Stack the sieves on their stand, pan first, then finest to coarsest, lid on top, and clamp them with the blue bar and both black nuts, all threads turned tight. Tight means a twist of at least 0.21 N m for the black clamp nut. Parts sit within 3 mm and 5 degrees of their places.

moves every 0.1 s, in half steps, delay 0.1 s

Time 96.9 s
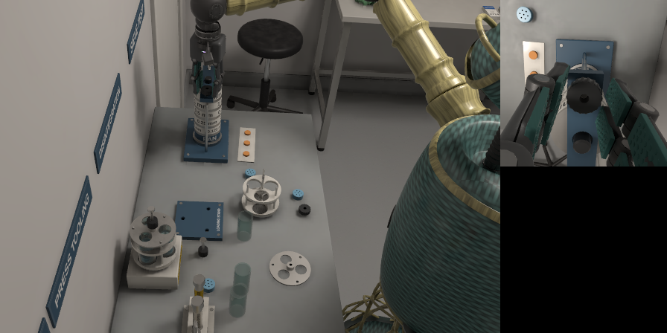C543 R487701548500600500400500505039e595645599

R501500497500394500500
R499500498500394500500
R499500498500394500500
R500498500500394500500
R500500500500394500500
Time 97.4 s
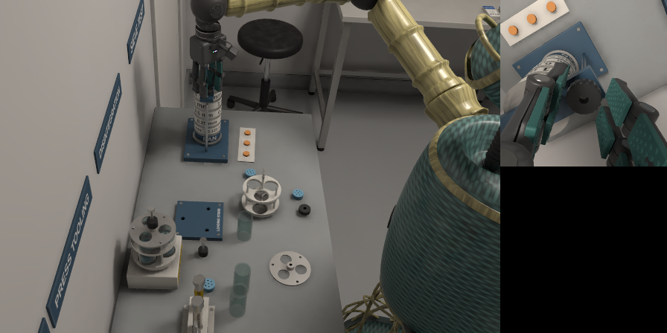C543 R487701547500600500442500419039e594653602

R500500500500394500500
R500500500500400500500
R501498497500410500500
R501500497500438500500
R499500498502472499500
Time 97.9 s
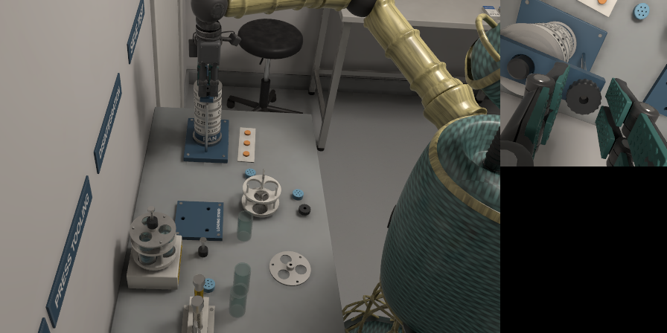C543 R487701547500600500522500402039e592658604

hold
R499498498500500500461
hold
hold
hold
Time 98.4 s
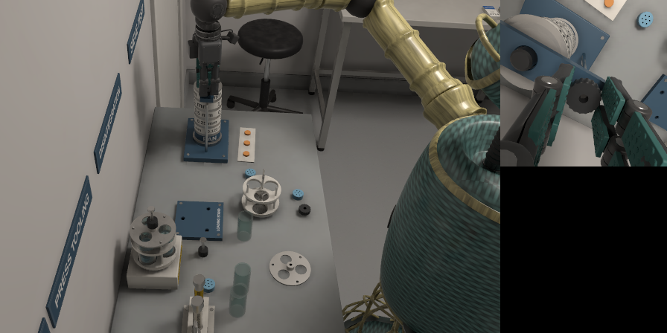C543 R487701547500600500524500403029e592658604

hold
hold
R502500499500534500500
R502502499500570500500e503492498
R502502499500592500500
R500502500500602500500
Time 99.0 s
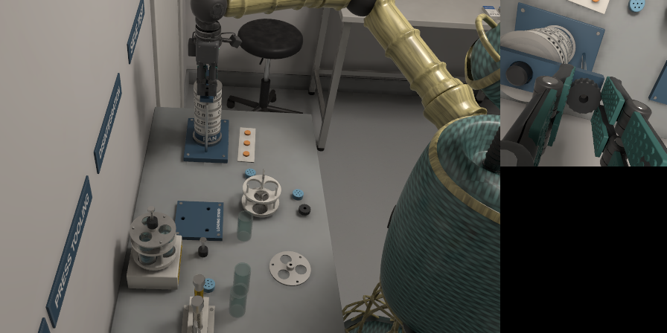C543 R487701547500600500491500400029e592657603

R500502500500608500500
R502502499500608500500
R502502499500606500500
R502502499500606500500
R502502499500606500500
